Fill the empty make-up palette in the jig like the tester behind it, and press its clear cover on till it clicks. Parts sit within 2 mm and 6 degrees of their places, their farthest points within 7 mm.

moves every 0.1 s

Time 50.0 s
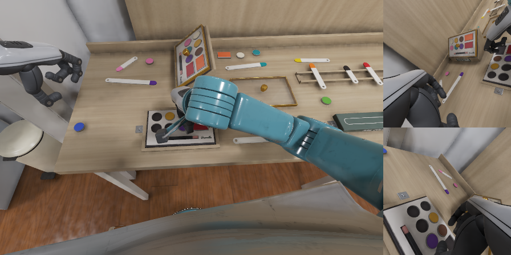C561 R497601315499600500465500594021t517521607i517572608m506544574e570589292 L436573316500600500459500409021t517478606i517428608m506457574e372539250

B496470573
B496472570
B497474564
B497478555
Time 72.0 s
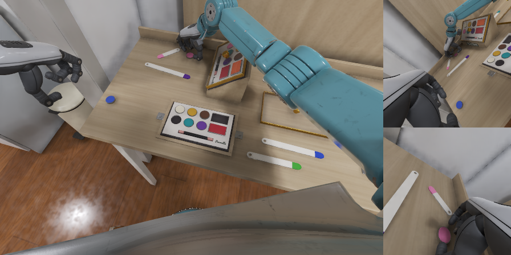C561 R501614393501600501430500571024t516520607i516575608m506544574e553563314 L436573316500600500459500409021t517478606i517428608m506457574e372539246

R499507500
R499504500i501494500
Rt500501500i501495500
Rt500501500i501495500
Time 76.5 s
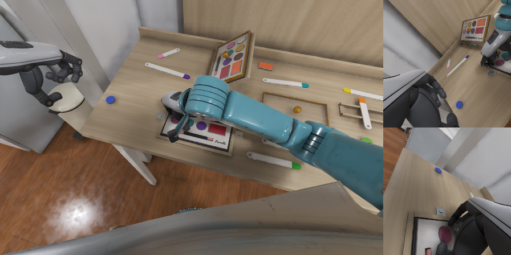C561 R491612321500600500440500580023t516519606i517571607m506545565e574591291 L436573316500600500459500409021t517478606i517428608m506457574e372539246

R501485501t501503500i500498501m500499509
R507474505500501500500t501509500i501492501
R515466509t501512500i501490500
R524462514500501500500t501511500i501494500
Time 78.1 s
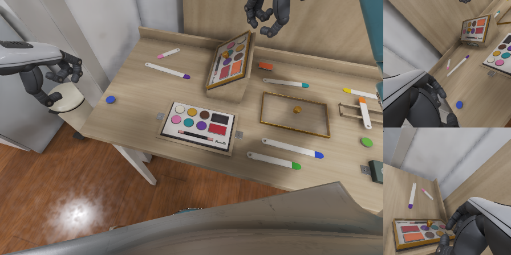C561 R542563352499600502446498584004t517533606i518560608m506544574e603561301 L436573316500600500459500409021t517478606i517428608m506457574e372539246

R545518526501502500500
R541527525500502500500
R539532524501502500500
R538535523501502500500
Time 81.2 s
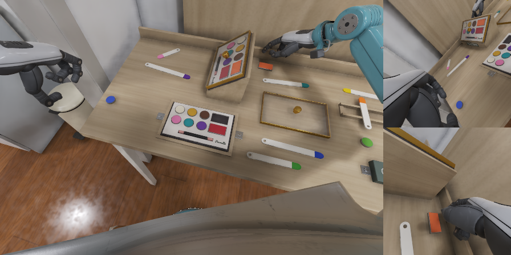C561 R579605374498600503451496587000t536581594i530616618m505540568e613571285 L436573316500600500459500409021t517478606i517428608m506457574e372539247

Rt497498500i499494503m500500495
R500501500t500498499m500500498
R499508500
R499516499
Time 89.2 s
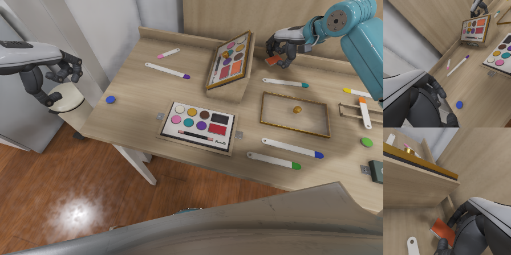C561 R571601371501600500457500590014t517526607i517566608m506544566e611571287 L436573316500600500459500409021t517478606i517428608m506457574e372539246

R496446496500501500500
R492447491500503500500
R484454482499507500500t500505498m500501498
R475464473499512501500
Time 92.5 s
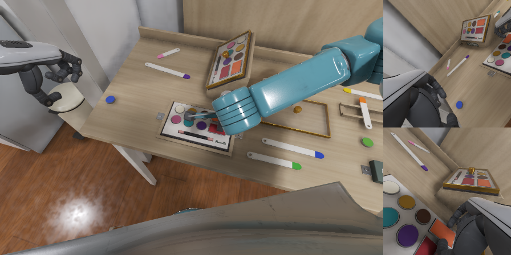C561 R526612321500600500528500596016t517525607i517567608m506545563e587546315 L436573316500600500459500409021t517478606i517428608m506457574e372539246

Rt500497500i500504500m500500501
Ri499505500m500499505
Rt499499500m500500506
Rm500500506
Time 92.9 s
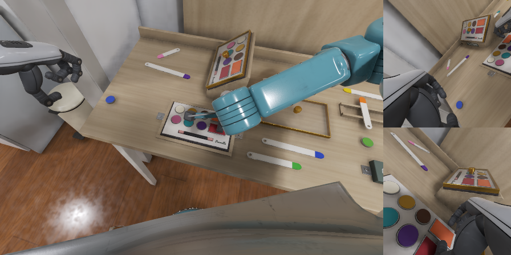C561 R526612321500600500528500596021t517522607i517572608m506544568e587546315 L436573316500600500459500409021t517478606i517428608m506457574e372539246

R500499500m500500506
R500494500m500499505
R500486500i500499499
R500474500m500500502
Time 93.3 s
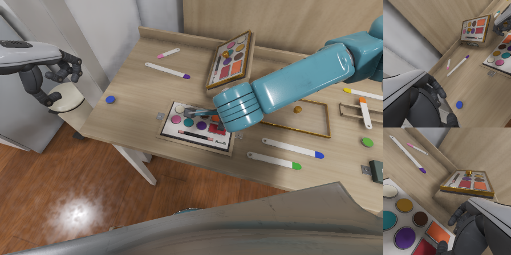C561 R526608321500600500528500596021t516522607i517572608m506543574e587545315 L436573316500600500459500409021t517478606i517428608m506457574e372538246

R500463500500499500500e502475502
R500453500e500458503
R500448500e497444501
R500446500e500440497
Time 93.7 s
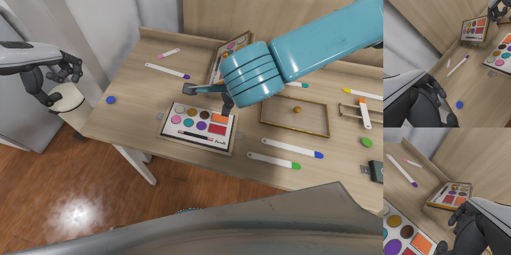C561 R526588322500600500528500596021t516522607i517572607m506544574e588529316 L436573316500600500459500409021t517478606i517428608m506457574e372539246

R501445500e503442491
R506446500499502500500e509448484
R514448501500504499500e517460481
R527457502500507499500e527470476
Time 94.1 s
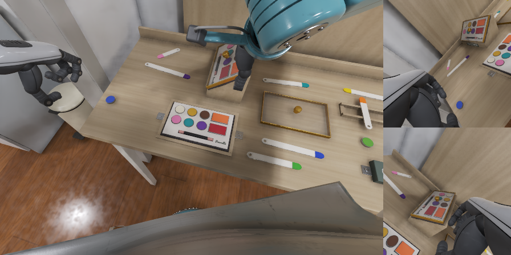C561 R530565322500600501531499595021t516522607i517572607m506544574e592508310 L436573316500600500459500409021t517478606i517428608m506457574e372539247

R539468503500510500500e536483472
R548481504500513500500e542496471
R553491505499514500500
R554497505500514499500
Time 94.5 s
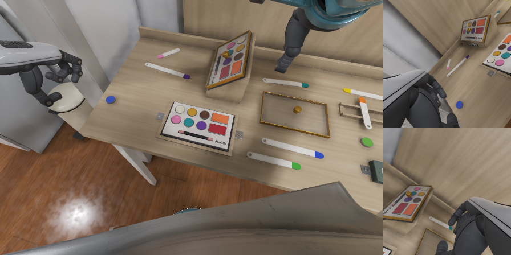C561 R550558323499600500548501588021t516522607i517572607m506544574e609505298 L436573316500600500459500409021t517478606i517428608m506457574e372539246

R555501504500514499500
R554504504500514499500
R553509504500514500500
R547521504500512499500
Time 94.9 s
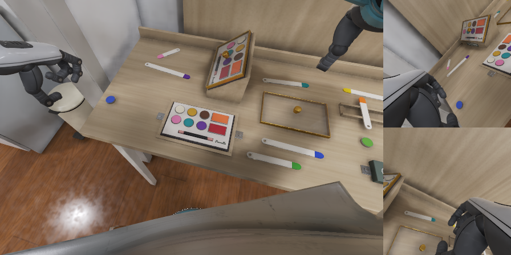C561 R573561325499600500565501576021t516522607i517572607m506544574e625516284 L436573316500600500459500409021t517478606i517428608m506457574e372539246

R539533503500510499500
R525544502500507499500
R513551501501504500500
R505554501
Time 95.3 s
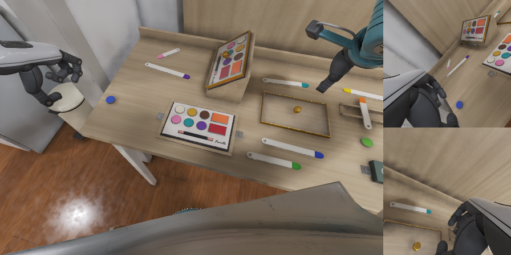C561 R582577326500600500571500570020t516522607i517572607m506544574e630527277 L436573316500600500459500409021t517478606i517428608m506457574e372539246

R501553500
R500550500
R499545500500500500500e494505512
R500534500
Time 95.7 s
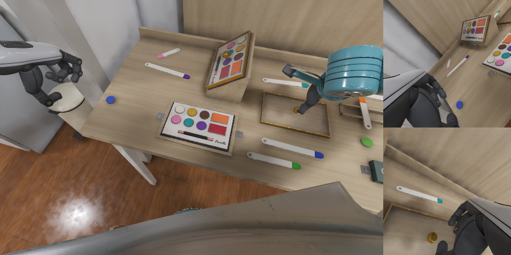C561 R582601326500600500571500570020t516522607i517572607m506544574e629531280 L436573316500600500459500409021t517478606i517428608m506457574e372539246

R500523500
R500512499500500500500
hold
hold
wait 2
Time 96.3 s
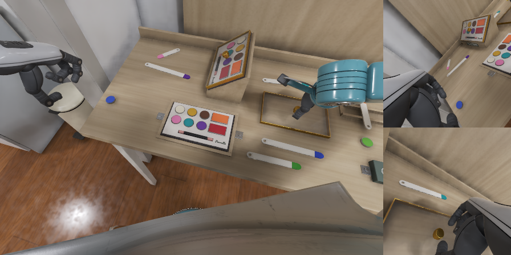C561 R582605326500600500571500570020t516522607i517572607m506544574e628532282 L436573316500600500459500409021t517478606i517428608m506457574e372539246

R500505502
R499510504
R499513503
R500511501t501503499i500498500
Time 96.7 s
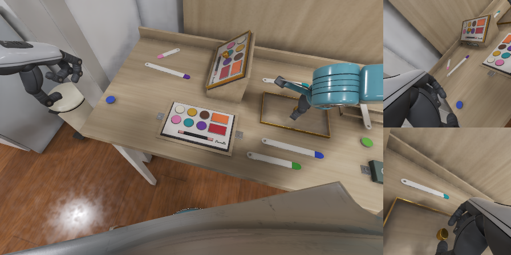C561 R582608327500600500571500570020t516522607i517572607m506544574e627533283 L436573316500600500459500409021t517478606i517428608m506457574e372539246

R500509500t501505499i501495500
R500507500e499505501
Ri500495500e501504499
Ri500496500
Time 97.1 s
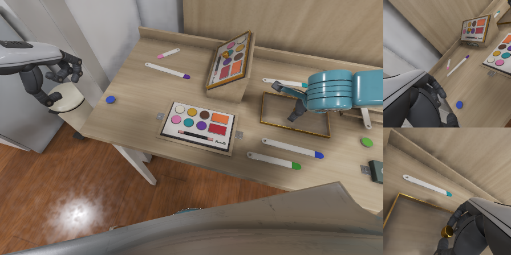C561 R582611327500600500571500570013t517527606i517567607m506544574e627535284 L436573316500600500459500409021t517478606i517428608m506457574e372539246

R500500500t500502500i500496500
Rt500502500i500495500
Rt500503500i500495500
Rt500503500i500495500
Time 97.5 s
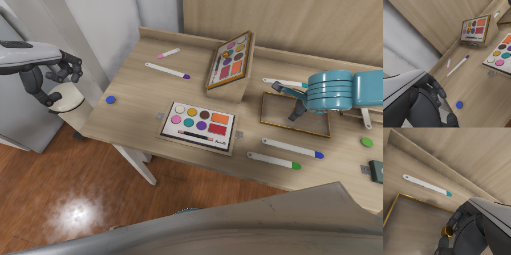C561 R582611327500600500571500570008t517529606i518561608m506544574e627535284 L436573316500600500459500409021t517478606i517428608m506457574e372539246

Rt500501500i500499500
Rt501502499i501497498m500500499
Rt501505498i501495497m500500497
Rt501507497i502492496
R500499500m500500497
R500494500t500508497i501491496m500500497
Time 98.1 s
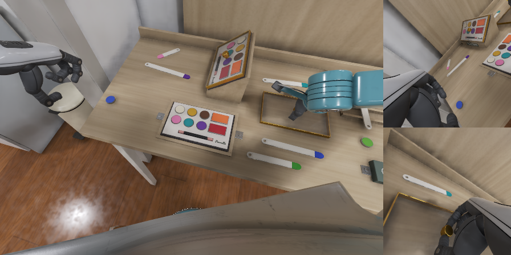C561 R582611327500600500571500570006t518531606i519560607m506544571e627535284 L436573316500600500459500409021t517478606i517428608m506457574e372539246

R500487500m500500497
R500477500m500500497
R500466500m500500497
R500455501
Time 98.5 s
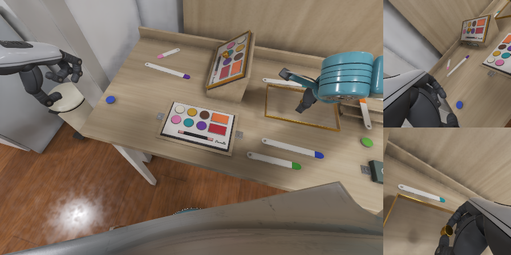C561 R582600327500600500571500570005t517532606i518561608m506544567e628533281 L436573316500600500459500409021t517478606i517428608m506457574e372539246

R499448500m500500497
R497445499
R493445499
R482450498m500501498e490478516 Le500501500
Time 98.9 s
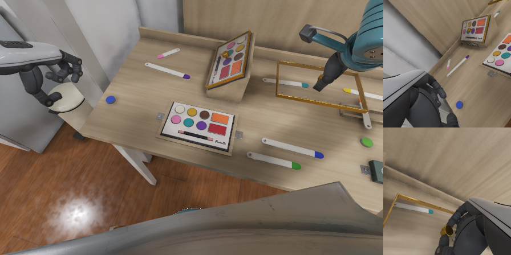C561 R580577326500600500571500570005t517532606i518561608m506544564e629528278 L436573316500600500459500409021t517478606i517428608m506457574e372539246

R469457496
R457471494
R448484493500500500500e459463543
R444494493501500500500e447455541
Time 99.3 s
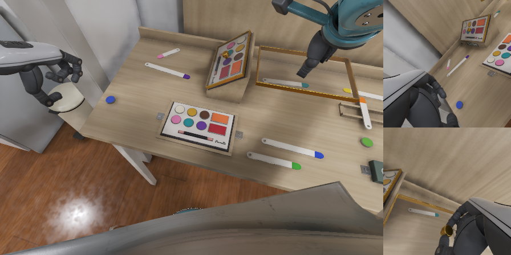C561 R561566324500600501571499570006t517532606i518561608m506545563e617515293 L436573316500600500459500409021t517478606i517428608m506457574e372539246

R444498492e439453534
R444500492e435454525
R444499492e432457516
R444499492501500500500e433469513
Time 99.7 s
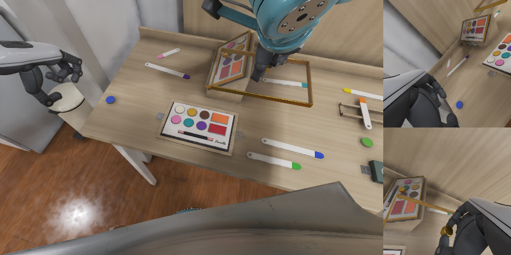C561 R541566321500600502572498570006t517532606i518561608m506545563e590496305 L436573316500600500459500409021t517478606i517428608m506457574e372539246

R444501492e435486513
R445508493e439498512
R449517493500500501500
R459531494
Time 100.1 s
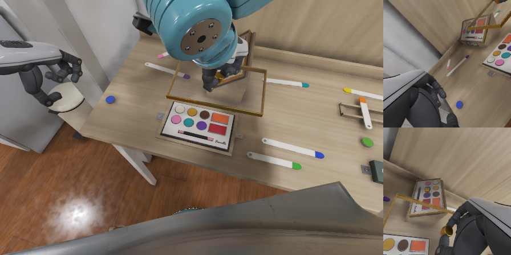C561 R518569318501600503572497570006t517532606i518561608m506545563e564493310 L436573316500600500459500409021t517478606i517428608m506457574e372539246

R470542496501500501500
R484551498e471535514
R493554499
R499552499
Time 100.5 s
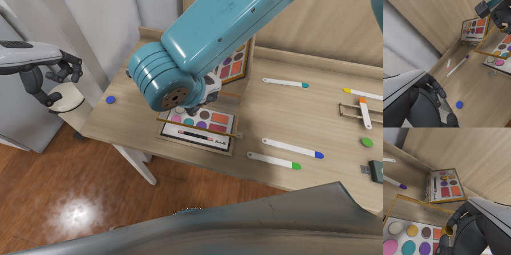C561 R509592317501600503572497569006t517532606i518561608m506545563e549507315 L436573316500600500459500409021t517478606i517428608m506457574e372539246

R500547500e491537509
R501536500e498535508
R501524500500500500500e500526505
R501511500
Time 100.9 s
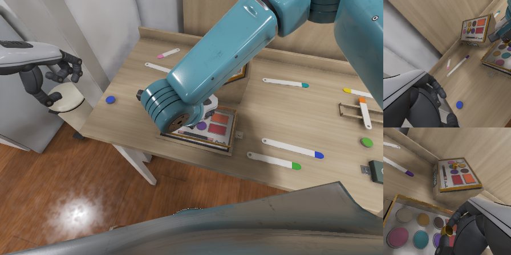C561 R509606317501600503572497569006t517532606i518561608m506545563e547521318 L436573316500600500459500409021t517478606i517428608m506457574e372539246

R500503500
hold
hold
R499502500501501501500
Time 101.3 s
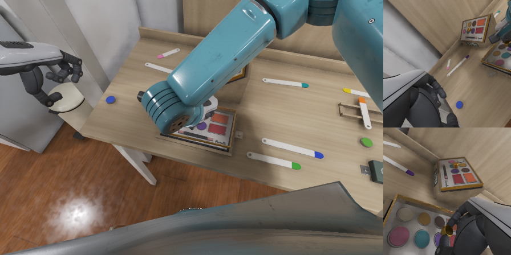C561 R509607317500600504572497569006t517532606i518561608m506545563e547522319 L436573316500600500459500409021t517478606i517428608m506457574e372539246

R499505499502501502500e500511501
R499506499502501501500e504515503
R500505500e503513502
R500504501
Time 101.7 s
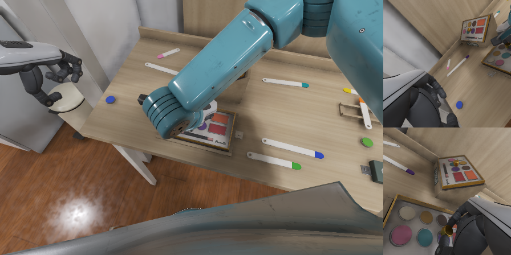C561 R509609317499600506573497568006t517532606i518561608m506545563e548526319 L436573316500600500459500409021t517478606i517428608m506457574e372539246

R500504500
R500504500
R500503500
R500503500
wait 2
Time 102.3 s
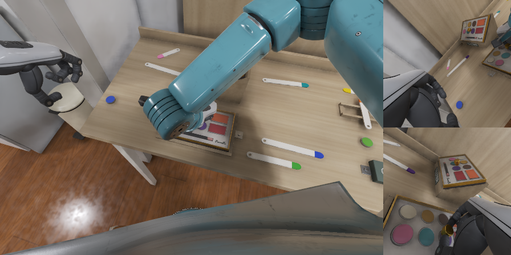C561 R509610317499600506573497568005t517532606i518561608m506545563e547527319 L436573316500600500459500409021t517478606i517428608m506457574e372539247

R500504500
R500506500
R500508500
R501510500
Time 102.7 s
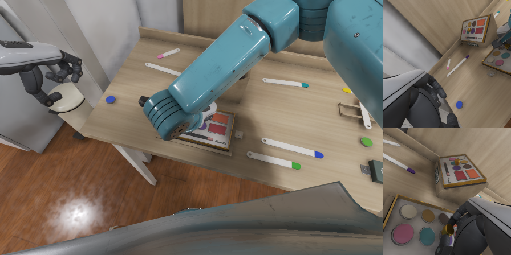C561 R509611317499600506573496568005t517533605i518561607m506545563e547528320 L436573316500600500459500409021t517478606i517428608m506457574e372539247

R501512500
R501514500e502515501
R501515500e504519501
R501516500e503518501
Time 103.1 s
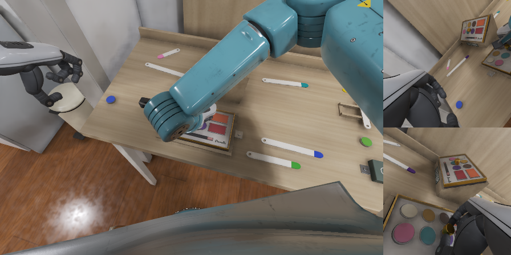C561 R509611318499600507573496568005t517533604i518562606m506545563e548531320 L436573317500600500459500409021t517478606i517428608m506457574e372539247

Re500514500
R501515501
R501511501
R501507500
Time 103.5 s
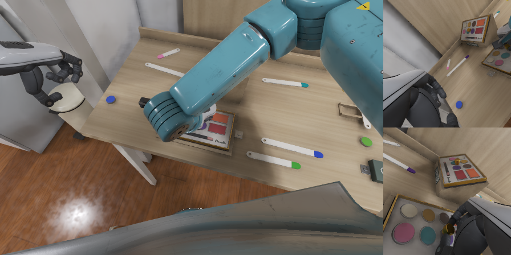C560 R509611317499600507573496568005t517533603i518562606m506545563e549532320 L436573316500600500459500409021t517478606i517428608m506457574e372539247

R501503500
R501499500
R501497500
R501497501
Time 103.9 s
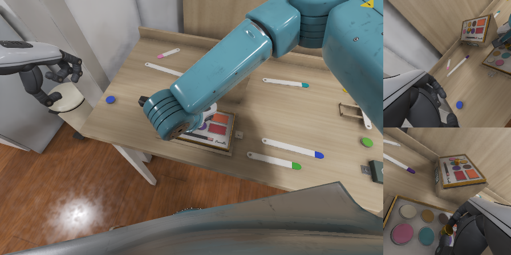C561 R509610317499600506573497568005t517532606i518561608m506545563e549531320 L436573316500600500459500409021t517478606i517428608m506457574e372539246

hold
R500498500
hold
hold
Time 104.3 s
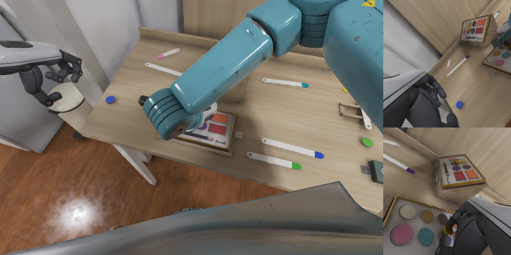C561 R509610317499600506573497568006t517532606i518561608m506545563e550531320 L436573316500600500459500409021t517478606i517428608m506457574e372539246

hold
R500500500
R500501500t501506497i502493497
R500501500t500502499i500497499
Rt500499500i500501500
Rt500498500
Rt500498500i500502500
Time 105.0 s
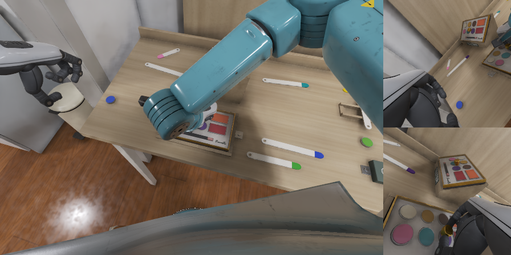C561 R509610317499600506573497568007t517531606i518562609m506545563e550531320 L436573316500600500459500409021t517478606i517428608m506457574e372539247

Rt500497500
Rt499494501i499506499m500500502
Rt499491501i499508499m500499505
Rt499494500m500500506
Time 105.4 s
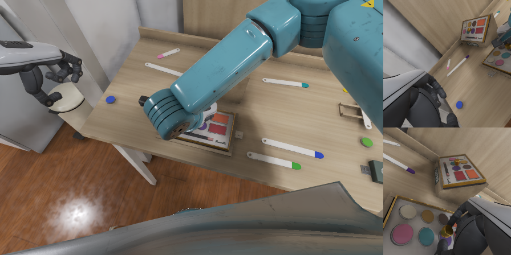C561 R509610317499600506573497568019t517523607i517570608m506544566e550531320 L436573316500600500459500409021t517478606i517428608m506457574e372539246

Rt500498499m500500506
Rm500500506
R500497500m500499505
R500493500
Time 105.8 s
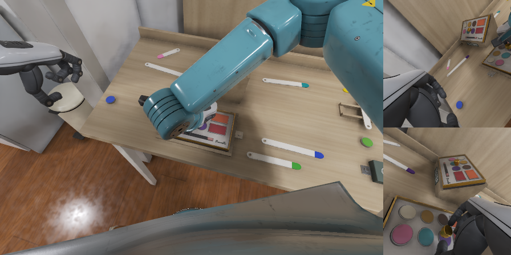C561 R509610317499600506573497568020t517522606i517572608m506544573e550531320 L436573316500600500459500409021t517478606i517428608m506457574e372539246

R500489500
R500486500t500497500i500503500
R500478500t499494501i499506500
R500469500
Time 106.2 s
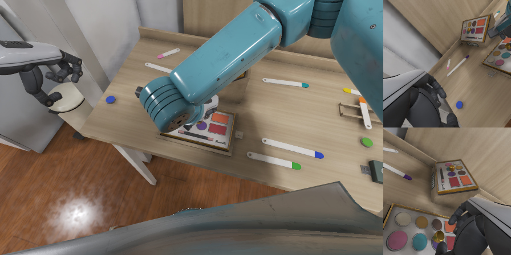C561 R509603317499600506573497568024t517520606i516574608m506543574e551527320 L436573316500600500459500409021t517478606i517428608m506457574e372539246

R500463500e506474498
R500462500t500499500e503467495
R500468500e503466494
R500477500e502477495
